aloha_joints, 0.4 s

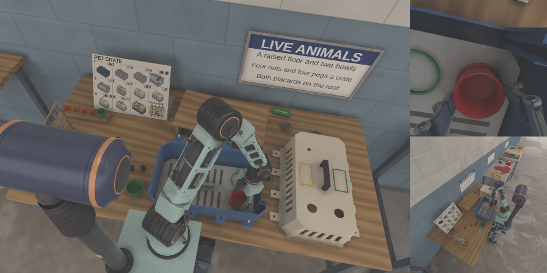R joints 25 34 -24 125 27 35 -10, 283 -245 74, -6 12 -99, -87 -49 -1, 75. Torso joints 314. Base. Camera -222 -119 1192, 58 6 -81, 17 -98 5
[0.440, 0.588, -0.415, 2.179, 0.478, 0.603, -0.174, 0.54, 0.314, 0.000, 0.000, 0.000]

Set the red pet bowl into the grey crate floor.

[0.447, 0.587, -0.413, 2.179, 0.479, 0.602, -0.182, 0.52, 0.313, 0.000, 0.000, 0.000]
